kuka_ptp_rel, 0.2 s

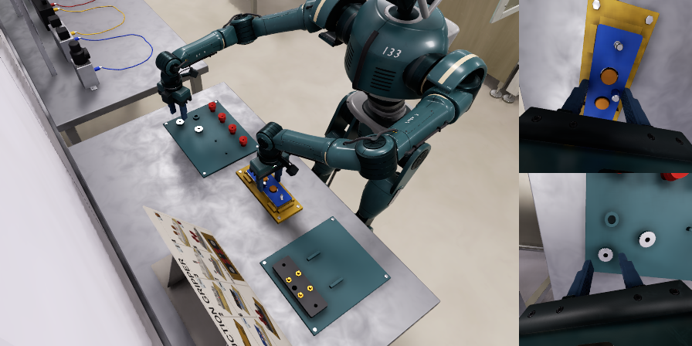R joints 57 49 -51 64 -114 92 -11, 538 -431 63, 0 0 -100, -32 95 0, 43. L joints 88 9 -110 83 -90 70 -17, 453 -9 46, 0 0 -100, 100 -2 0, 55. Torso joints 451. Base. Camera 911 584 1035, -36 -51 -78, -81 58 0

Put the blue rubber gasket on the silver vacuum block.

L: PTP_REL {A1 -0.07, A2 -0.33, A3 0.01, A4 -0.60, A5 0.42, A6 0.43, A7 -0.38}
L: GRIP(68.8)
